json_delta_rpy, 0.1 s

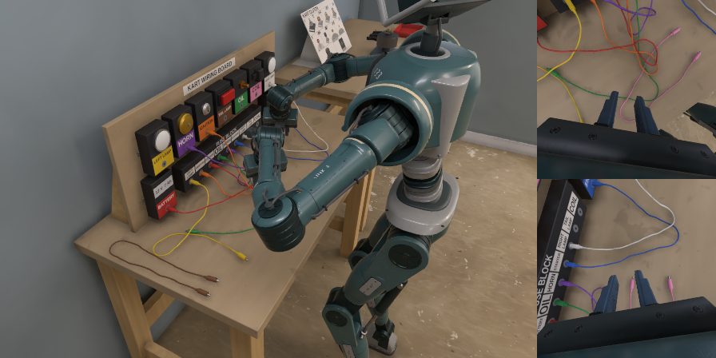R 460 -96 171, 21 -48 -85, -92 -38 -1, 28. L 377 187 172, 29 -29 -91, -70 -71 1, 28. Base. Camera -104 1018 882, 39 -71 -59, -88 -48 -1

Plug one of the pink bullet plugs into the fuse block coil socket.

{"right": {"position": {"x": 0.0, "y": 11.5, "z": -18.3}, "rotation": {"roll": 0.1, "pitch": 0.2, "yaw": -4.4}}, "left": {"position": {"x": 7.0, "y": 21.7, "z": 12.3}, "rotation": {"roll": -0.5, "pitch": -0.5, "yaw": 3.5}}}
